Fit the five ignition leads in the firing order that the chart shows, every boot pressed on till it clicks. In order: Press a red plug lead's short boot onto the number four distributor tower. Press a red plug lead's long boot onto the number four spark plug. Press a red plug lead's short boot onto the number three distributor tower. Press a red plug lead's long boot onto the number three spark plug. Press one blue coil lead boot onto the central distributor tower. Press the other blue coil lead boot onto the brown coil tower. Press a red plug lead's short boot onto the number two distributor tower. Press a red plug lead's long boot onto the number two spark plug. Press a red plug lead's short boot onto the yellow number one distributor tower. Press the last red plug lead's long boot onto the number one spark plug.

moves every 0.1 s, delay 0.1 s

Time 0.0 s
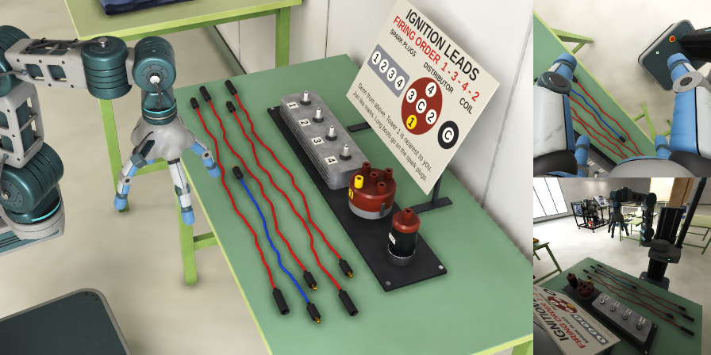C541 R457726508500600500452500587161t500407658i593500658m500593658r407500658e389670524

hold
B501500495
B504500483
B509500467
R500500499 B513499452
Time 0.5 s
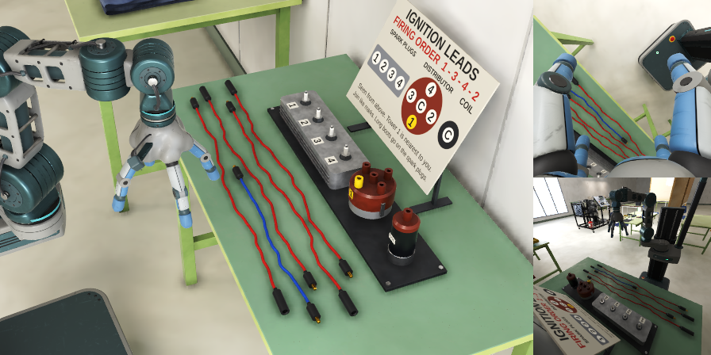C541 R456726505500600500455500589161t500407658i593500658m500593658r407500658e389670523

B515499441
B517499435
B518499434
B517499435
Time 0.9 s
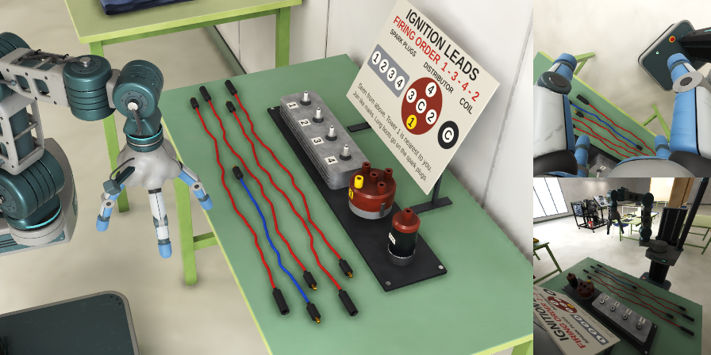C541 R453726487500600500472500596161t500407658i593500658m500593658r407500658e390670518

B515499441
B513499450
R500500500 B510499464
B506500480
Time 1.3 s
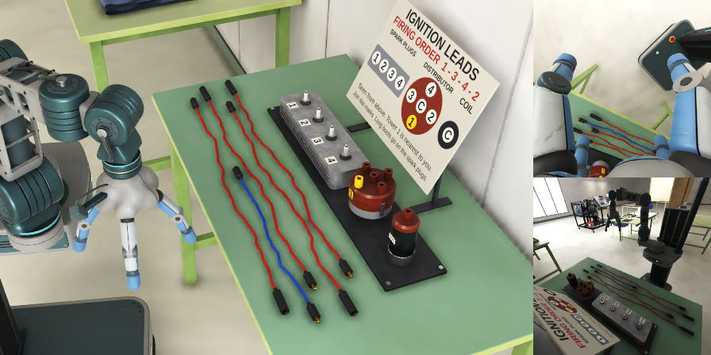C541 R446726472500600500489500599161t500407658i593500658m500593658r407500658e390670513

R500499501
hold
hold
hold
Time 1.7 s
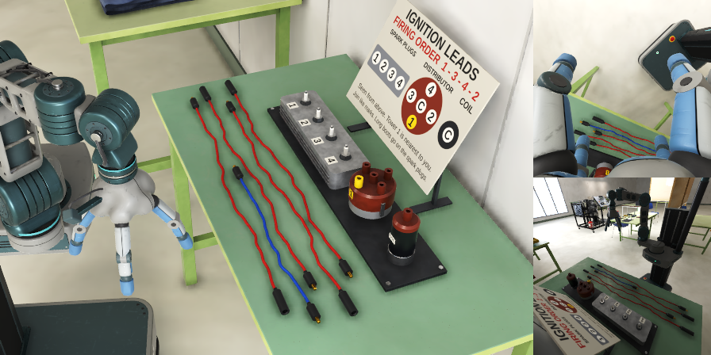C541 R446726470500600500491500600161t500407658i593500658m500593658r407500658e390670512

hold
R502495500500498500500t500509500i491500500m500491500r509500500e507499514
R501490503500497500500t500512500i488500500m500488500r512500500e512499525
R501486509500496500500t500511500i489500500m500489500r511500500e509500519
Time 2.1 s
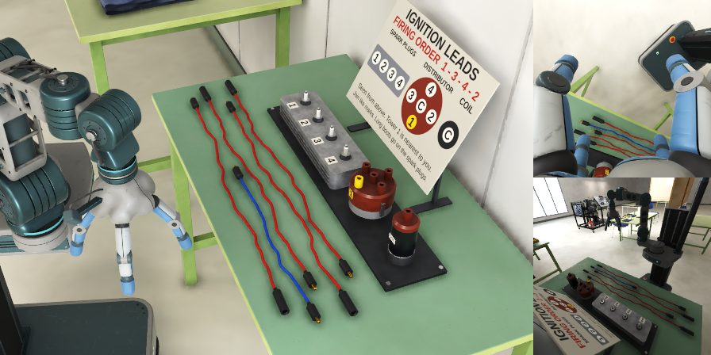C541 R446726470500600500489500599158t500412658i589500658m500589658r411500658e391670514

R501482511500495500500t500511499i490500499m500490499r510500499
R502482517500493500500t500511500i489500500m500489500r511500500
R506482529500490500500t500511500i489500500m500489500r511500500
R508484540500489500500t500512500i489500500m500489500r511500500
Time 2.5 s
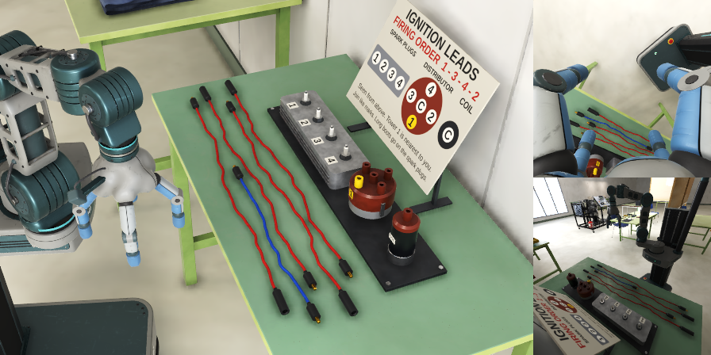C541 R447718477500600500481500598129t500427658i575500658m500575658r425500658e392670520

R508489545500490501500t500511500i489500500m500489500r511500500
R509493548500490501500t500511500i489500500m500489500r511500500
R510497551501490500500t500512500i489500500m500489500r511500500
R510500552501491500500t500512500i489500500m500489500r511500500
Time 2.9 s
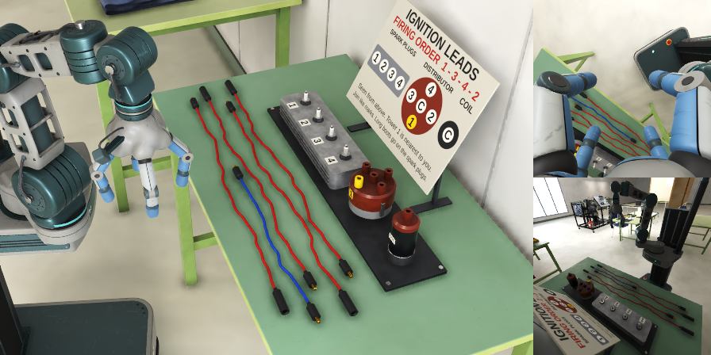C541 R450714496500600499466501594102t500441658i562500658m500562658r438500658e389670527

R510503551501492500500t500512500i488500500m500488500r512500500
R510505551501493500500t500512500i488500500m500488500r512500500
R510506551501493500500t500512500i488500500m500488500r512500500
R510507551501493500500t500513500i487500500m500487500r513500500
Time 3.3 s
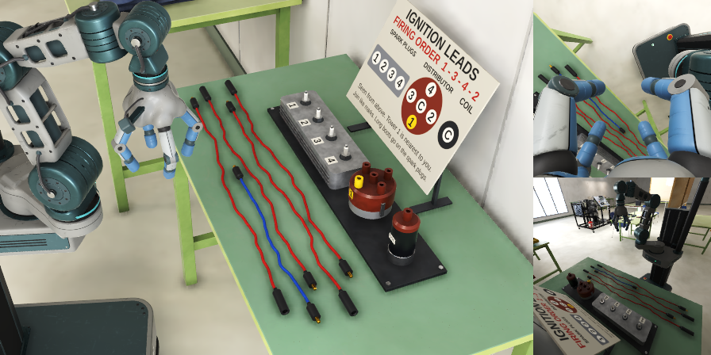C541 R454715518500600499455501589073t500457658i548500658m500548658r452500658e386672531

R510509551501494500500t500513500i487500500m500487500r513500500
R510510551501494500500t500506500i487500500m500487500r513500500
R510511551501493500500t500506500i492500500m500492500r508500500
R510512551501494500500i494500500m500494500r506500500
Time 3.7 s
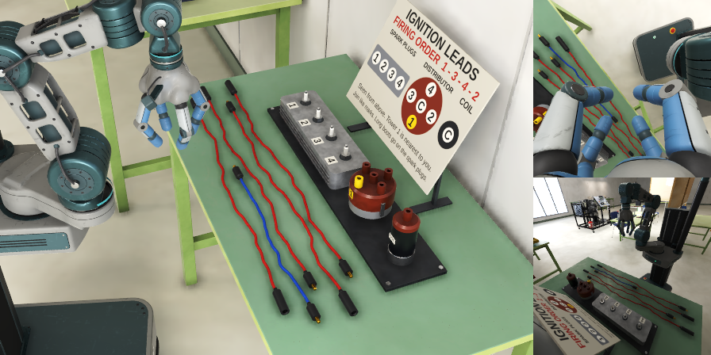C541 R458719540500600499446501584045t500469658i533500658m500533658r467500658e388673533

R510512551501494500500t500504499i495500498m500495498r505500498
R510513551501494500500t500501500i498500500m500498500r502500500
R510514550501494500500i498500500m500498500r502500500
R510515550501494500500
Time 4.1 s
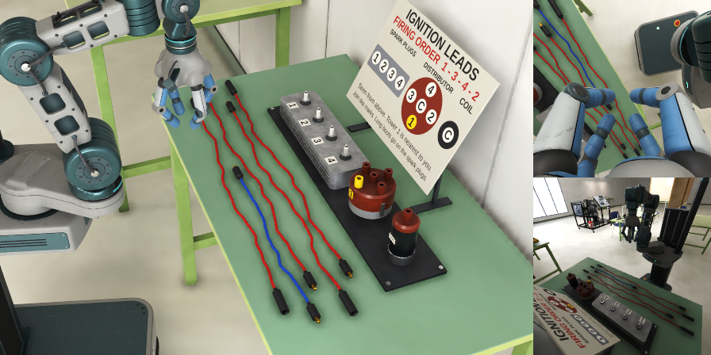C541 R462724562500600500439500579037t500473658i529500657m500529657r471500657e394673536

R510515550500494500500
R509516549500494500500
R509516549500494499500
R509516548501494499500
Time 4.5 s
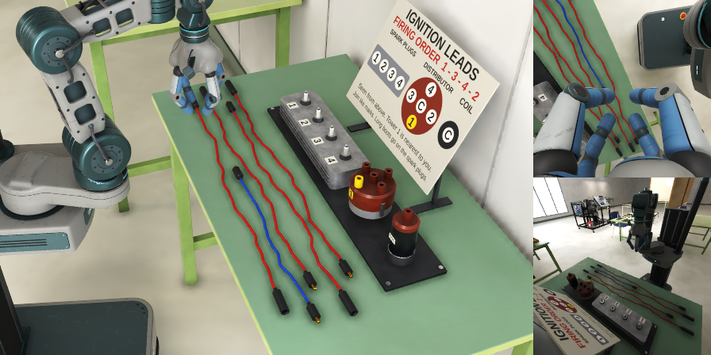C541 R465731583499600499432500573036t500473658i528500658m500528658r472500658e404671543

R510517548501494500500
R510519548501494500500
R510520548501494499500
R509521547501494499500
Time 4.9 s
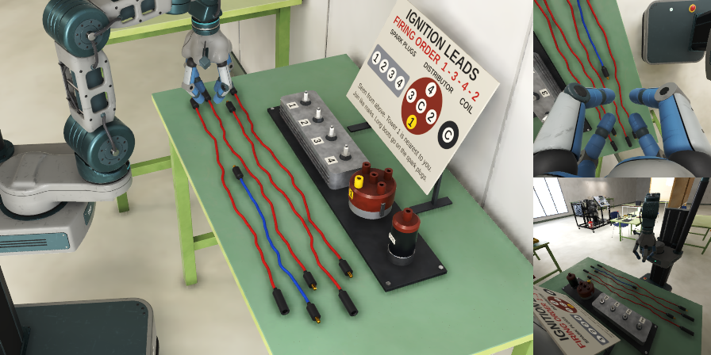C541 R469738604499600499426500567036t500473658i528500658m500528658r472500658e414670555

R509521546501494500500
R510522546501494500500
R510523546501494499500
R509525545501493499500
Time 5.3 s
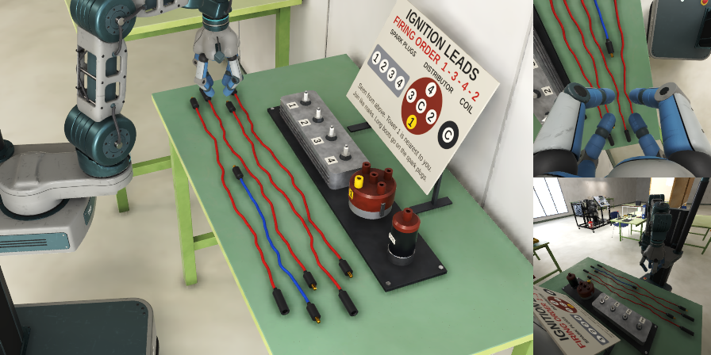C541 R473748624499600499420500560036t500473658i528500658m500528658r472500658e424671570

R509526544501493499500
R509528543501493499500
R509530542501493499500
R508532540501492500500
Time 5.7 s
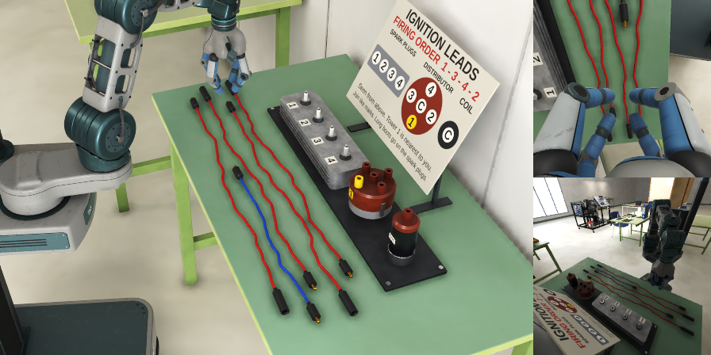C541 R476759643500600499414500551036t500473658i528500658m500528658r472500658e431676587

R508533537501493500500
R507535532501494499500
R507535528501495499500
R506533521501497499500
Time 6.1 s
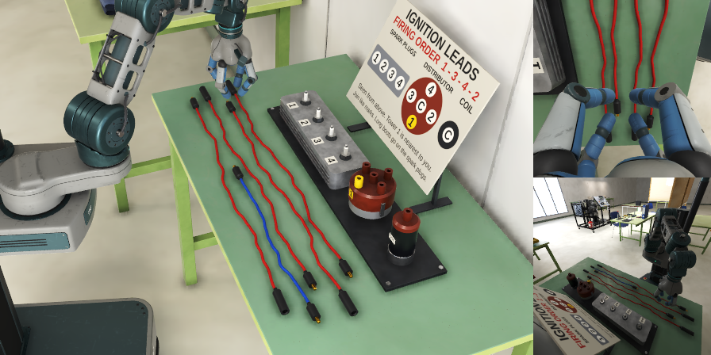C541 R478774659499600499409500542036t500473658i528500658m500528658r472500658e438684602

R504530515
R503524508
R502517503
R501509500500499500500
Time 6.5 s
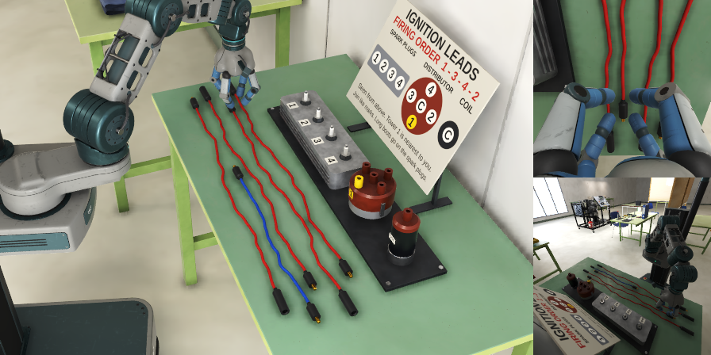C541 R480786665500600500408500540036t500473658i528500658m500528658r472500658e441692611

hold
hold
R498510498t500501500i498500500m500498500r502500500
R497521497t500504498i495500498m500495498r505500498
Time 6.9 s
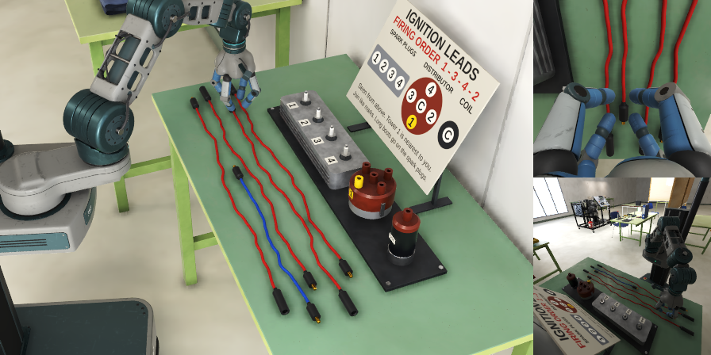C541 R480787665500600500408500539036t500473658i528500658m500528658r472500658e441693611

R498523498t500501500i499500500m500499500r501500500
R499519500
R499515500i501500501r499500501
R500510500
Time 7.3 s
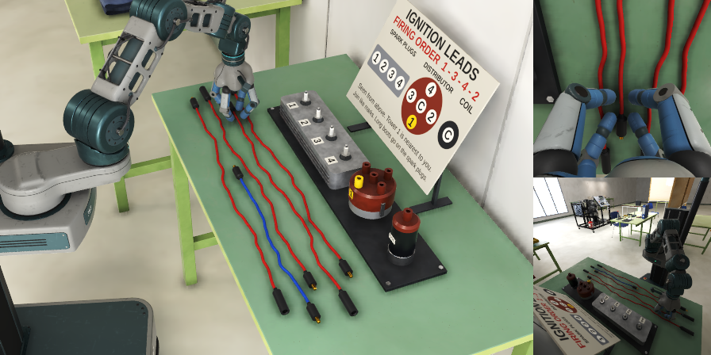C541 R479797664500600500408500539033t500474658i526500657m500526657r474500657e443695613

hold
Rt500505500i495500500m500495500r505500500
hold
Rt500505500i495500500m500495500r505500500
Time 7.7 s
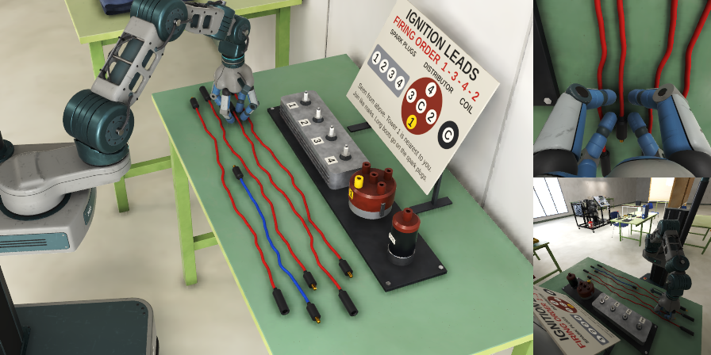C541 R479797664500600500408500539029t500476658i524500658m500524657r476500658e443696613

Rt500505500i495500500m500495500r505500500
Rt500505500i495500500m500495500r505500500
Rt500505500i495500500m500495500r505500500
Rt500505500i495500500m500495500r505500500
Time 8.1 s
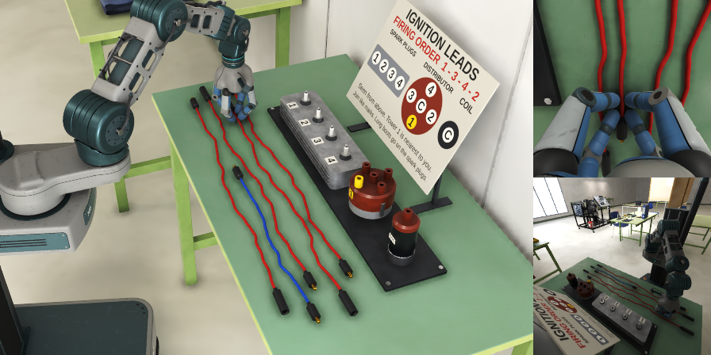C541 R479797664500600500408500539016t500483657i518500657m500518657r482500657e443696613

Rt500505500i495500500m500495500r505500500
Rt500506500i494500500m500494500r506500500
Rt500507499i493500499m500493499r507500499
Rt500502499i497500499m500497499r508500499
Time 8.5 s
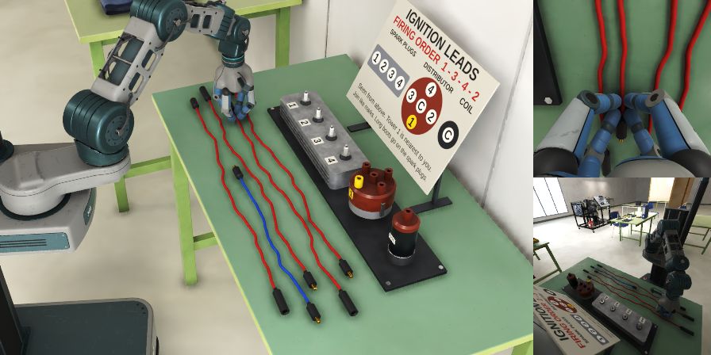C541 R479797664500600500408500539012t500486659i517500659m500517659r484500659e443696613

R499506499500500500500t500508496i489500495m500489495r511500495
Rt500517491i475500486m500475486r524500486
R499506499t500525485i464500476m500464476r535500476
Rt500526483i462500473m500463473r536500473
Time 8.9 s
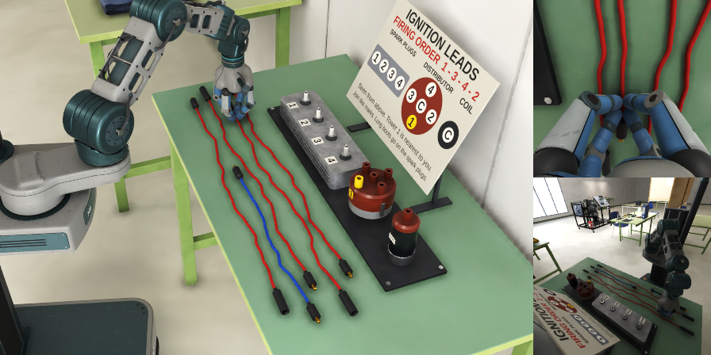C541 R479797664500600500408500539008t500488658i515500659m500514658r487500658e443696613

hold
hold
hold
R501491499
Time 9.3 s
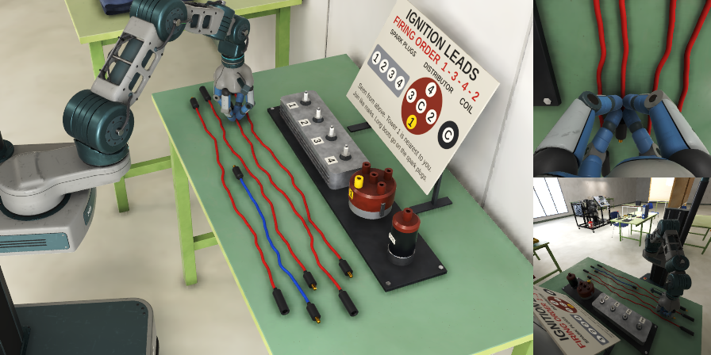C541 R479797664500600500408500539007t500488658i514500658m500513658r488500658e443696613

R503477496500502500500
R507461488501507500500
R511455481501514500500
R514458476500523500500
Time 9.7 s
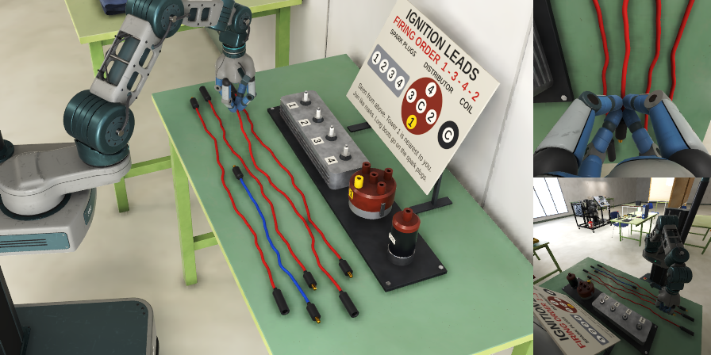C541 R481786661500600501411500546006t500488658i514500658m500513658r488500658e442692609

R515464473499529501500
R516469472500532501500
R518472470500533500500
R520474468499532500500
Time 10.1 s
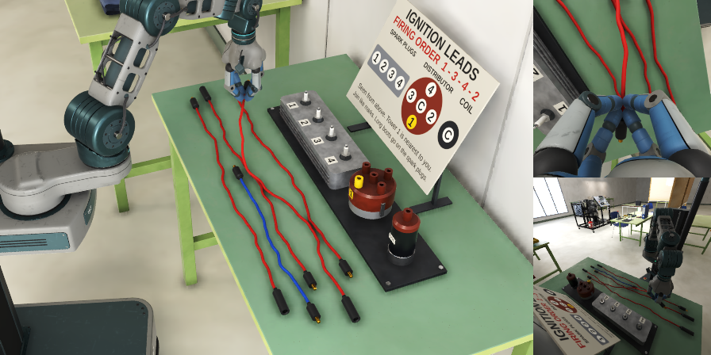C541 R488770649500600501439499579006t500488658i514500658m500513658r488500658e441684599

R521476467500532500500
R522478466500532500500
R522479464500532500500
R523480464501532498500
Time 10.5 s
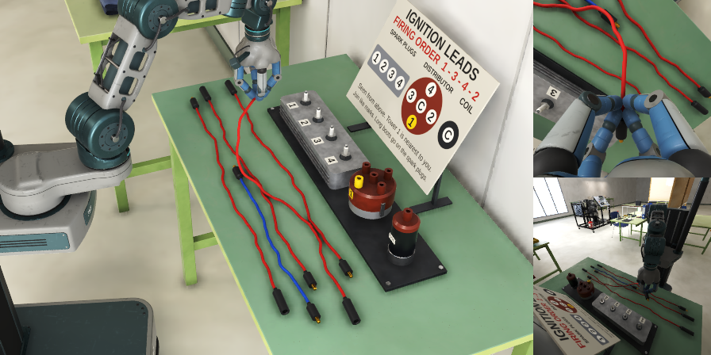C541 R497760635501600501483499599006t500488658i514500658m500513658r488500658e441681591

R523482464503531496500
R523483465505530493500
R523484466507530491500
R522486466508530491500
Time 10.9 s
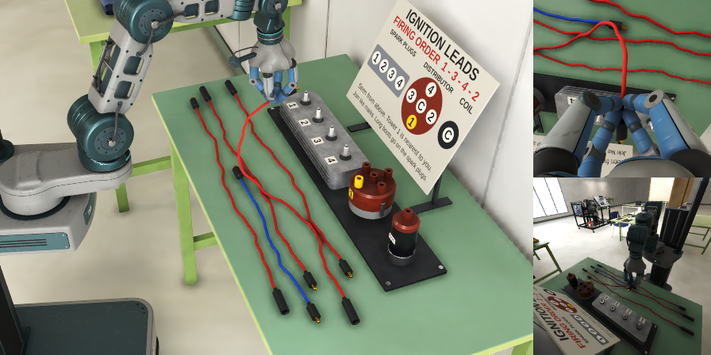C541 R508752620510599505529493595006t500488658i514500658m500513658r488500658e440677581

R522487466510529491500
R523488468512528491500
R523489468513528491500
R522490469514527492500
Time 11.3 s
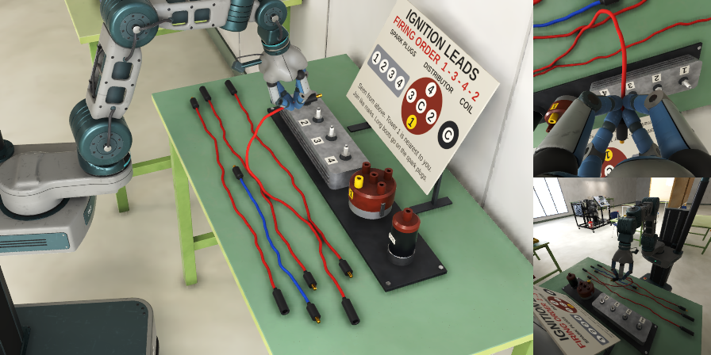C541 R518747606526596513564472571006t500488658i514500658m500513658r488500658e436674571

R522491470515527493500
R523492471517526494500
R523493472519526495500
R522493474520525495500
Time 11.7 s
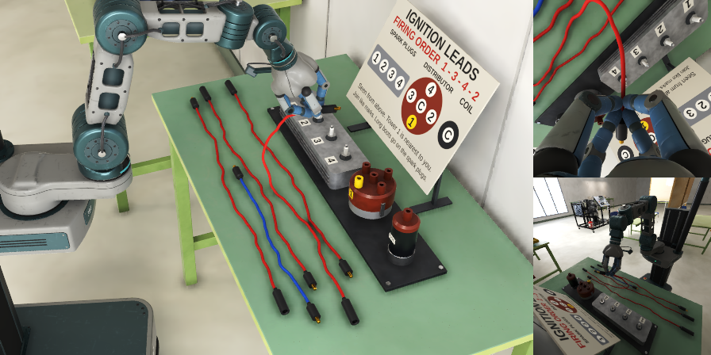C541 R529743594542588521582453532006t500488658i514500658m500513658r488500658e433672562

R521494476521524495500
R520496477522523496500
R521496478523522497500
R520497480524521497500
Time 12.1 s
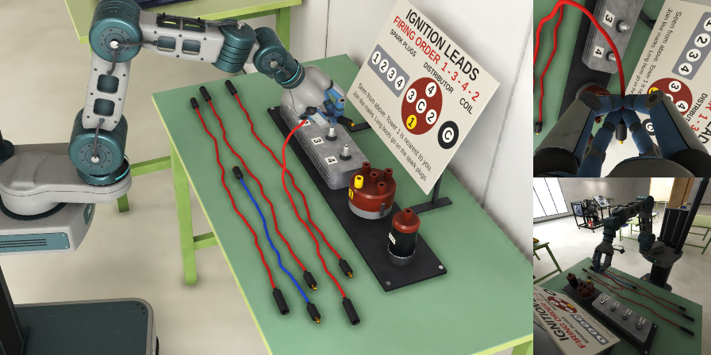C541 R538740583556577529583446485006t500488658i514500658m500513658r488500658e433672555

R520498482525521498500
R519499484526520499500
R518500485527518499500
R517500487527517499500
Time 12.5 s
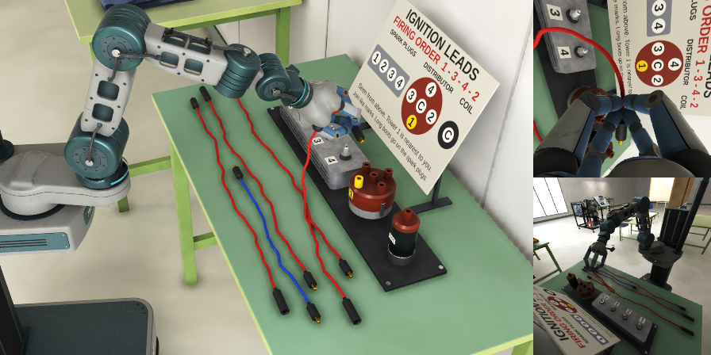C541 R547739576568564537570459442005t500488658i514500658m500513658r488500658e436673550

R517501488528516500500
R516503491529514500500
R516503491529513501500
R515504493530512502500
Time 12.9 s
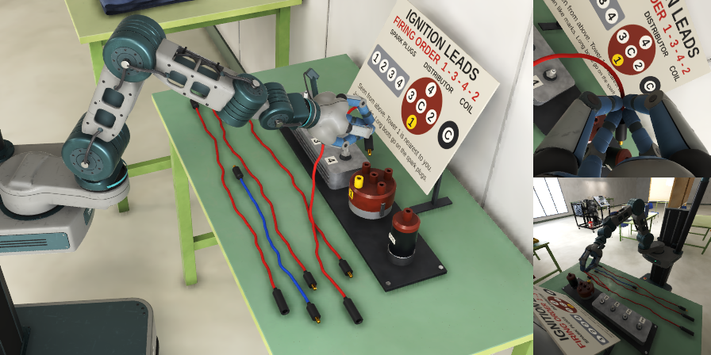C541 R555739572576547544554490416005t500488658i514500658m500512657r488500658e442676545

R514504495531511502500
R513505496531509502500
R512506496531508502500
R512507498531506502500
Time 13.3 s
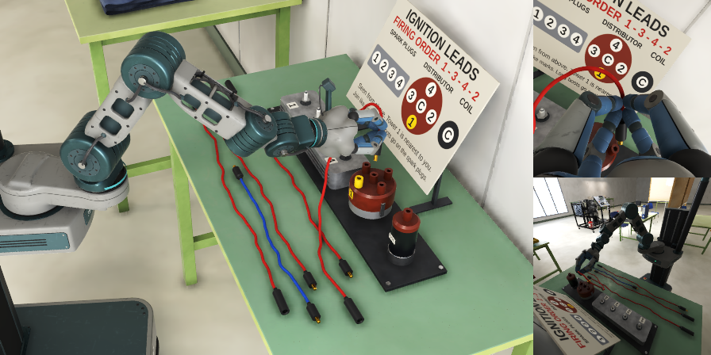C541 R562741570582527550538537416005t500488658i514500658m500512657r488500658e453683538

R512508500531505501500
R513512502528503498500m500466475
R514515503523501496500
R513518504514500496500
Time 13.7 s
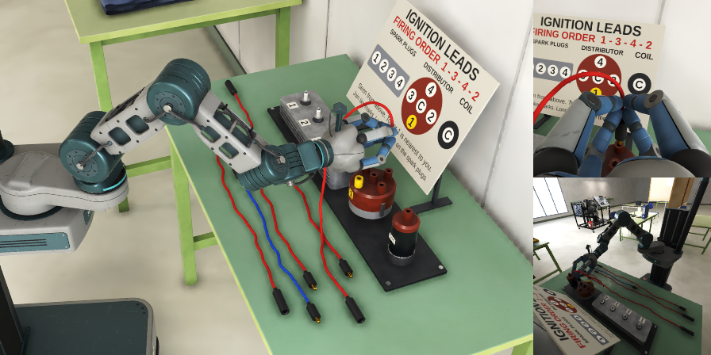C541 R567744570585508552535566434005t500488658i514500658m500512657r488500658e462692534

R510518505506500497500
R505511504
R501504502500500499500
hold
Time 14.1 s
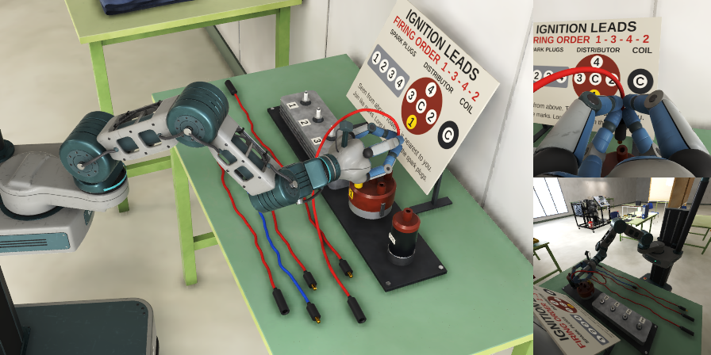C541 R570750572585500553537571440005t500489658i514500658m500512657r488500658e470703532

R500500500
hold
hold
hold
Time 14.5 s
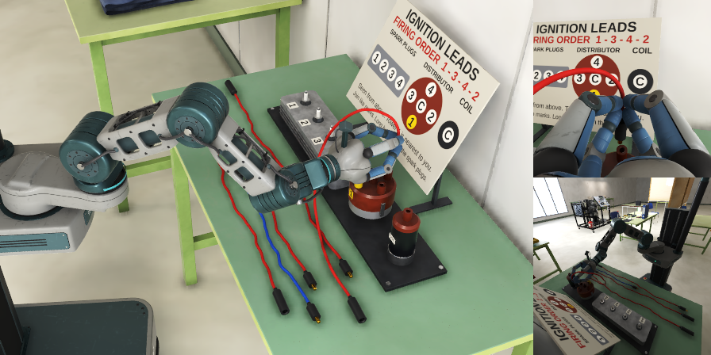C541 R570750572585500553537571440005t500489658i514500658m500512657r488500658e470704532

R498502499500500498500
R496503498501500495500
R495504496501500494500
R495504496500500495500
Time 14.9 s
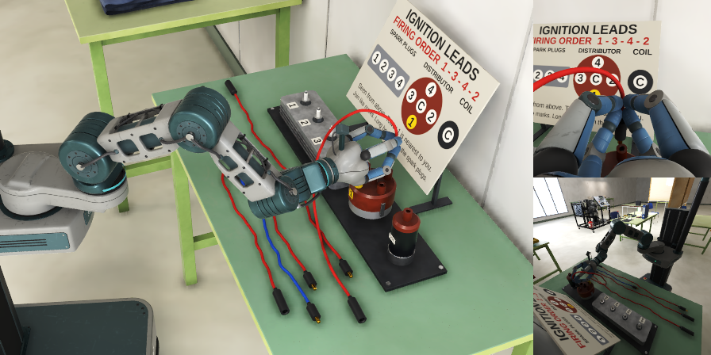C541 R569751571585496553540569440005t500489658i514500658m500512657r488500658e471706531

R498505498500500497500
R501506500
R503507502
R503506502
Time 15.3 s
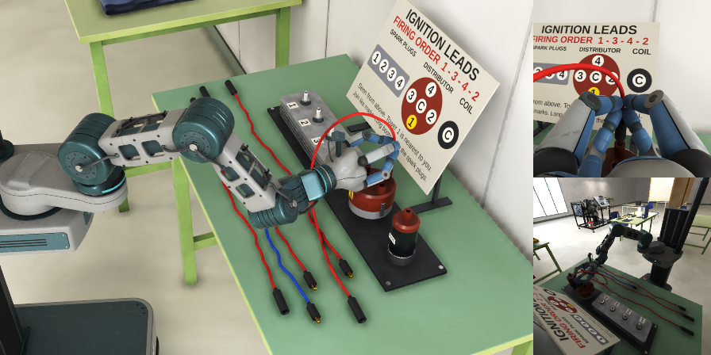C541 R569753570585493553543568440005t500489658i514500658m500512657r488500658e473710529

R501508501
R499509500
R498512499
R499514499
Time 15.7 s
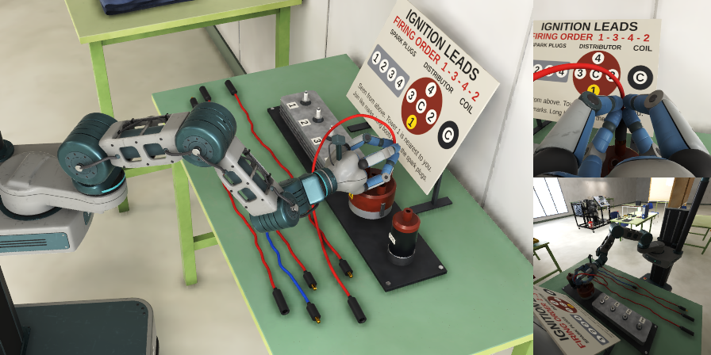C541 R569756571585492553543568441005t500489658i514500658m500512657r488500658e474714529

R500515499
R501517500
R501514500
R501513500
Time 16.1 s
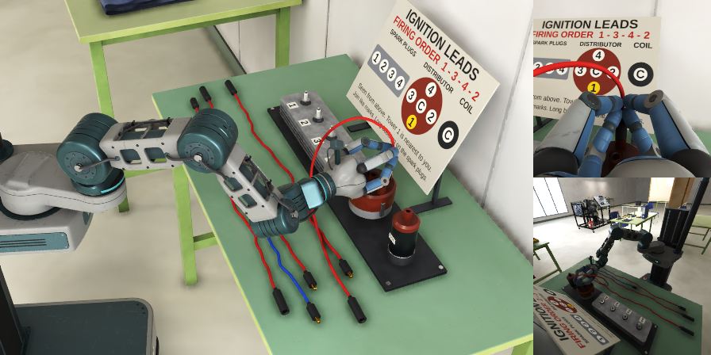C541 R569757571584491553544568441005t500489658i514500658m500512657r488500658e475716529

hold
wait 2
R502508500
R502503500
R501498500
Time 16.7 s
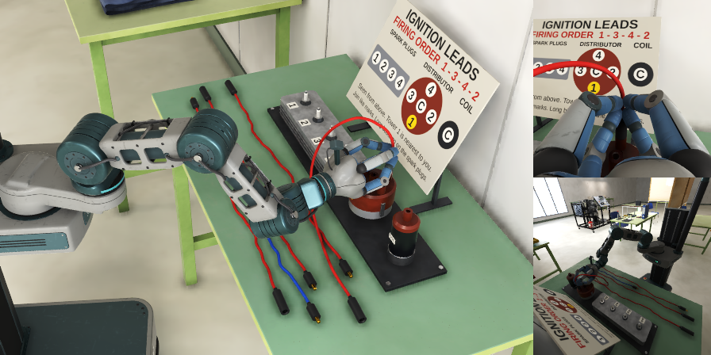C541 R569757571584491553544568441005t500489658i514500658m500512657r488500658e475716529

R501495500
R501496500
Rt500522487i467500478m500470480r531500479
Rt500524485i464500475m500467477r534500476
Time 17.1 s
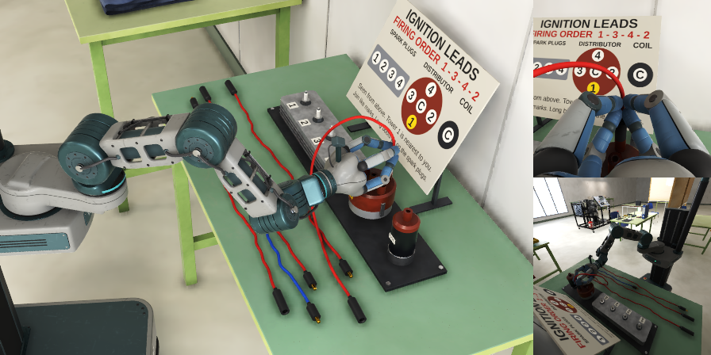C541 R569756571585493553543568440005t500489658i514500658m500512657r488500658e474713529

R500498500t500525484i463500473m500466475r535500474
hold
R500499500
R500503500
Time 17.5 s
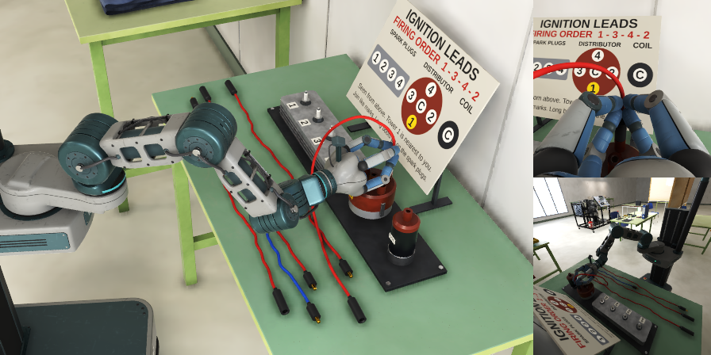C541 R569756571585493553543568440005t500489658i514500658m500512657r488500658e474713529

R500507500t500524484i463500474
R500506500t500517489i473500482m500475483r525500482
Rt500501496i492500493m500494494r506500494
Rt500490499i506500498m500508499r491500499
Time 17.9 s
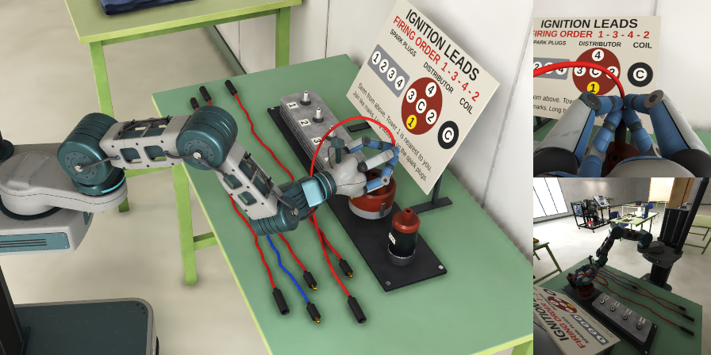C541 R569757571585492553543568441005t500488658i515500658m500512657r488500658e474715529

R500505500t500489500i508500499m500511500r489500500
Rt500488502i509500501m500512502r488500501
Ri506500501m500510502r490500501
Rt500499501i502500501r491500502
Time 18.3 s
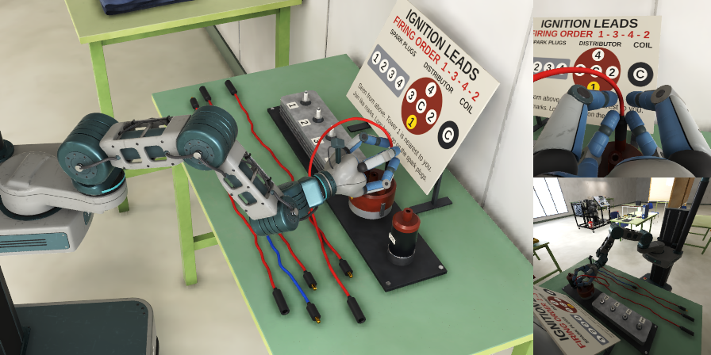C541 R569757571585492553543568440027t500476657i523500657m500522657r481500656e474715529

Rt500502500i499500500r492500502
Ri499500500r492500502
Rm500500501r493500502
Rm500499500
Rm500498500
Rm500497500r494500503
R499505500t500493500i506500500m500504499r487500502
R489504494t500491500i509500500m500508499r483500502
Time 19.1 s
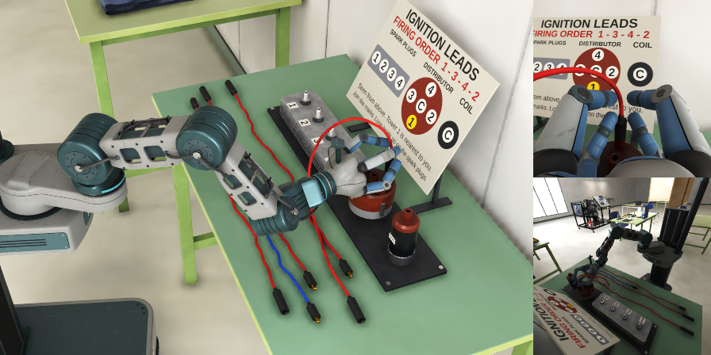C541 R569757571585492553543568441029t500477658i523500657m500525658r477500657e474715529

R478502486498501501500m500509499r482500501
R469496480493502502500m500507500
R466491477487503504500m500502500r502500499
R469489478479503507500m500499500r508500499
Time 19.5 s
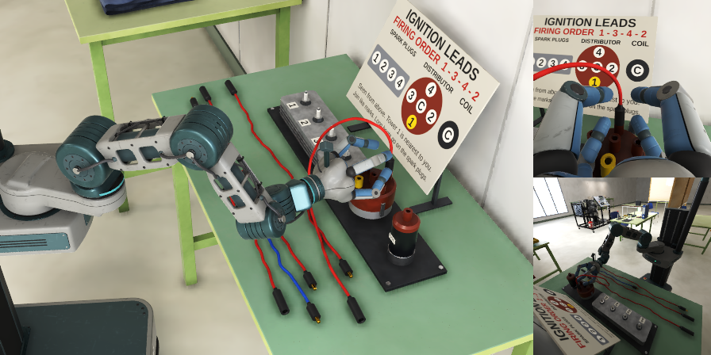C541 R561757565586496551541566437046t500469658i531500657m500533657r460500658e471709524

R475489480473502510500m500498500
R479489480470501512500r505500500
R481489478470501513500
R483489476471500514500
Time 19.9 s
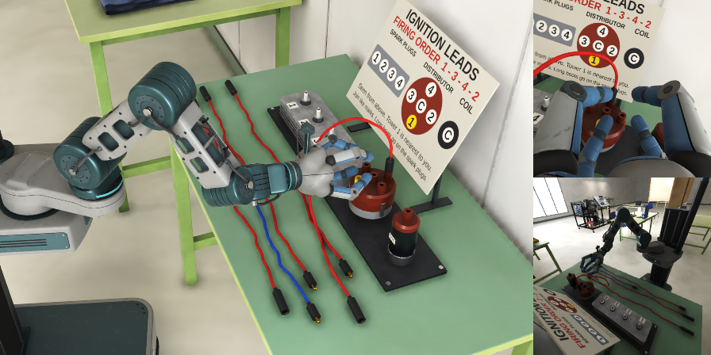C541 R550752556586523545532543416045t500468658i532500658m500532657r467500658e453686527

R486490474471498515500r501500500
R489491472471495516500
R490492470472494517500
R492494469474492519500
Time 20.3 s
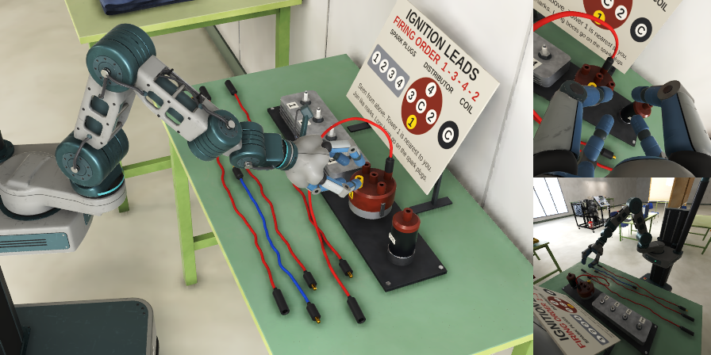C541 R544749545577556531531510405045t500468658i532500658m500532657r468500658e437674536

R495496468476490520500
R498500466478488520500
R499505465480487521500
R501510466482485522500
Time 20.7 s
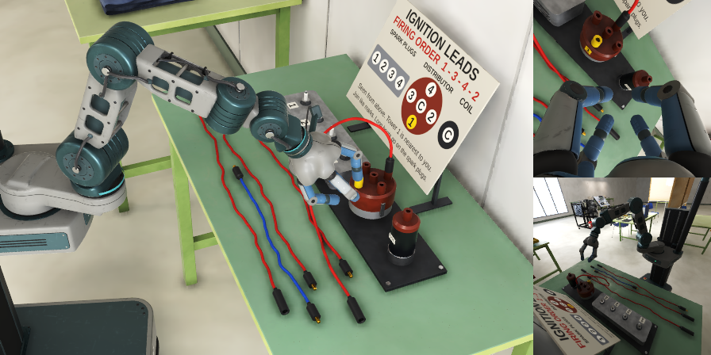C541 R541748531555582516546486412045t500468658i532500658m500532657r469500658e439675536

R503514466484484523500
R504520468488484522500
R505524472491485520500
R505533472493483515500
